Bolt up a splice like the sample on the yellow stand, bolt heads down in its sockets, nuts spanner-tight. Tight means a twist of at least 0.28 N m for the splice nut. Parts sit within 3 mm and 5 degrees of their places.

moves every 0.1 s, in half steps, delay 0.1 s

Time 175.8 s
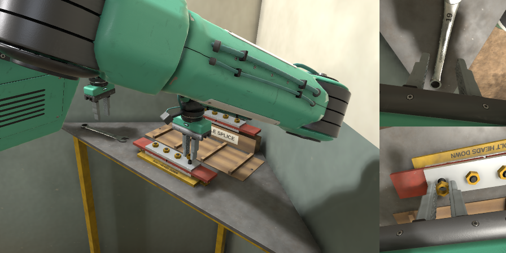C526 R508618443500600499423501564018e556543366 L425617504500600500454500411041e339525496

hold
hold
hold
hold
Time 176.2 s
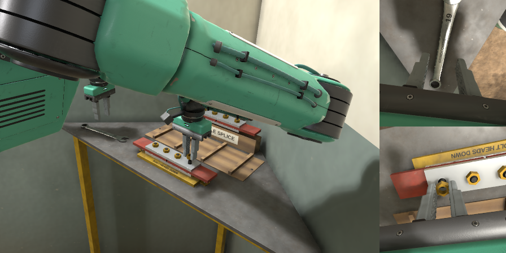C526 R508618443500600500423500564018e556543365 L425617504500600500454500411041e339525496

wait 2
R502500497
hold
R502498497
hold
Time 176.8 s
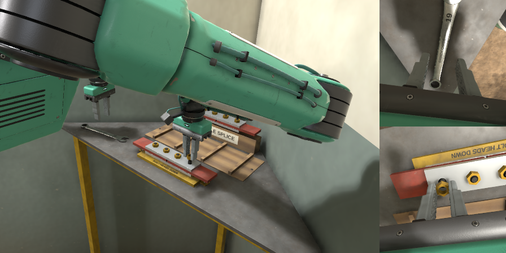C526 R508618443500600500423500564018e556543365 L425617504500600500454500411041e339525496

hold
R499502497
R499506497
R499510497
R499510497
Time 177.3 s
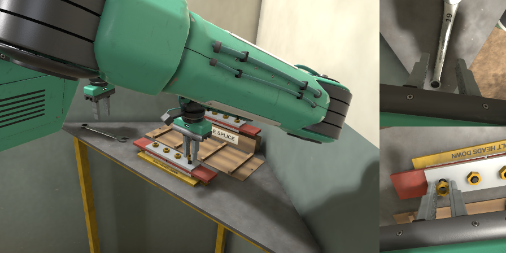C526 R509619443500600500423500564018e556543365 L425617504500600500454500411041e339525496

R499508497
R501506498
hold
hold
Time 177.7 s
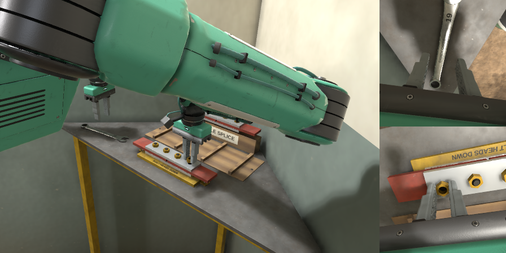C526 R508621443500600500423500564018e555544365 L425617504500600500454500411041e339525496

R499500497501548498500
R499500497501596498500
R502500497500616500500
R502500497500618500500
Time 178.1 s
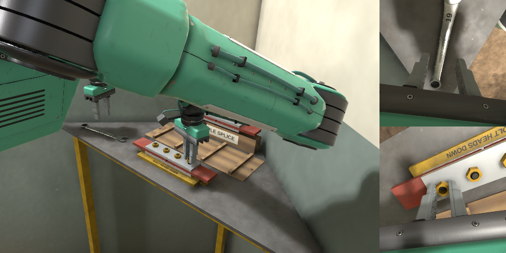C526 R508621443501600500449500586018e554546364 L425617504500600500454500411041e339525496

R502500497501618498500
R502500497501618498500
R502500497500616500500
R500500496500616500500
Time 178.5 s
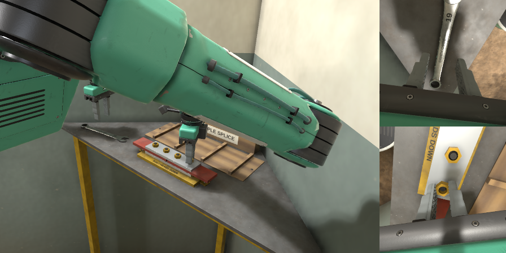C526 R508621443500600500534500594018e552553361 L425617504500600500454500411041e339525496

R500500496498616499500
R500498496498616499500
R500498496500618500500
R500498496500618500500
